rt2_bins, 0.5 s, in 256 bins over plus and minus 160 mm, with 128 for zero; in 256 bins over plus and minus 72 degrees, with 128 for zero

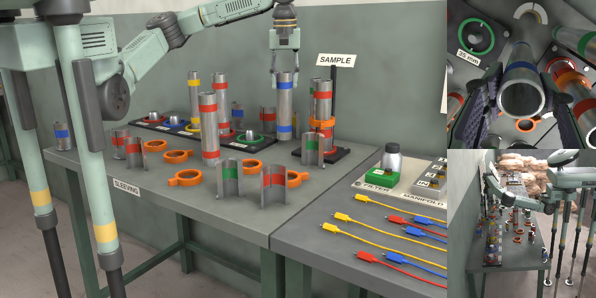R 712 -198 187, 0 1 -100, 50 -87 -1, 43. Base. Camera -286 -824 412, 71 62 -34, 64 -76 -5

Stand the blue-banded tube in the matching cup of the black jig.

0 138 205 169 128 128 128 193 128 128 128
